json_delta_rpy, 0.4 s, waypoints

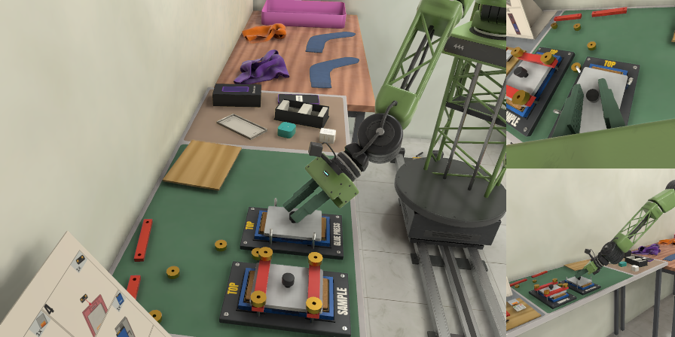R 1250 94 877, 76 -30 -57, -36 -93 0, 27. Base. Camera 1780 542 1470, -57 -60 -57, -73 69 0

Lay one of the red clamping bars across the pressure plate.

{"arm": {"position": {"x": -17.3, "y": -3.0, "z": 59.8}, "rotation": {"roll": 1.9, "pitch": 4.3, "yaw": -7.5}}}
